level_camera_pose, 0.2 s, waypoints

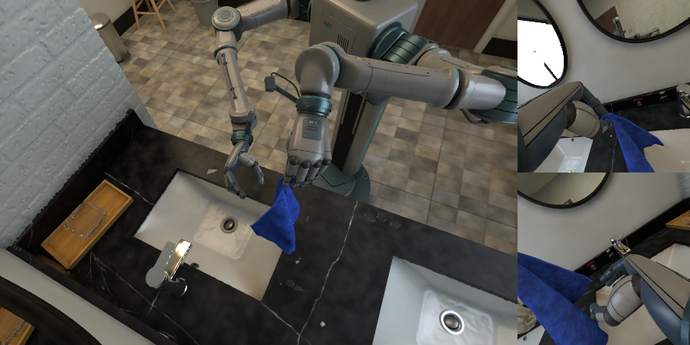R -83 676 348, 54 32 -77, -82 1 -57, 45, tips 15 18 122, 21 78 123, 4 78 123, -13 79 119, -28 80 107. L 16 489 264, -26 92 -30, 1 31 95, 0, tips 15 -40 123, 20 -53 120, 4 -48 123, -12 -47 120, -28 -50 106. Camera 1643, -8 86 50, 100 9 0
R479669337554532423418501443045t500500500i500500500m500500500r500500500l500500500 L504622316474592470501531595000t500500500i500500500m500500500r500500500l500500500

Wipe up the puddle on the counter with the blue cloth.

R471670322564531430426500432046t500498500l500499500 L504622316474592471502531595001t506460474i500520491m502512493
